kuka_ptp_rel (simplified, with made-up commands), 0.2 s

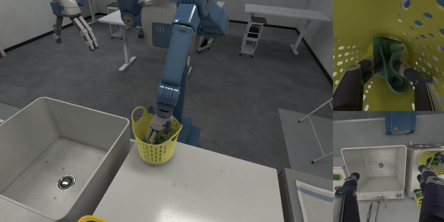R joints 161 0 84 0 -76 -90, 547 -225 392, 0 0 -100, 0 100 0, 126, tips 0 -75 146, 12 74 147, -12 74 147. L joints 123 -13 86 24 -33 -39, 604 111 58, 7 -12 -99, -86 50 -12, 25, tips 0 22 145, 12 -21 146, -12 -20 147. Torso joints 774. Camera 1067 277 650, -72 -21 -66, -31 95 4

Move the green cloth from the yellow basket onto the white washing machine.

L: PTP_REL {A1 -0.42, A2 -0.11, A3 -1.13, A4 -2.03, A5 -1.63, A6 2.22}
L: GRIP(16.2)
L: SET_thumb({thumb_x 0.0, thumb_y -3.1, thumb_z 0.0})
L: SET_index({index_x 0.0, index_y 3.0, index_z 0.0})
L: SET_middle({middle_x 0.0, middle_y 3.0, middle_z 0.0})
